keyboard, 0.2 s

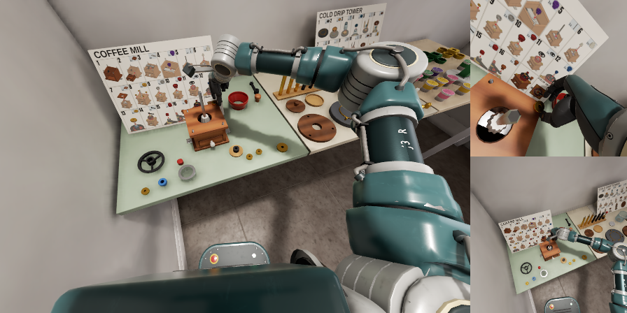R -69 393 522, -1 100 -1, -32 1 95, 29, tips 15 24 125, 24 69 125, 6 68 125, -10 40 66, -21 39 59. Base. Camera 513, 0 84 54, 100 0 0

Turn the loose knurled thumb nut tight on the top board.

> d1 middle 0 1 0
